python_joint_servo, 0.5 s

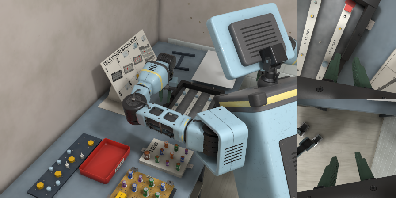R joints 113 55 -59 122 -85 112 8, 439 -261 143, 1 0 -100, 85 -52 1, 36. L joints 118 35 -75 91 85 -100 16, 572 187 82, 0 -1 -100, 62 78 0, 26. Torso joints 286. Base. Camera -576 804 1025, 74 -34 -59, -42 -91 1
right.servo_j([1.976, 0.955, -1.030, 2.123, -1.479, 1.952, 0.132])
right.gripper.move(0.036)
left.servo_j([2.057, 0.607, -1.314, 1.586, 1.475, -1.753, 0.285])
left.gripper.move(0.026)
torso.move(0.286)
base.move(0.000, 0.000, 0.000)

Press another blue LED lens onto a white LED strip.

right.servo_j([1.981, 0.953, -1.027, 2.123, -1.474, 1.956, 0.134])
left.servo_j([2.047, 0.925, -1.302, 1.690, 1.515, -1.739, 0.077])
torso.move(0.284)
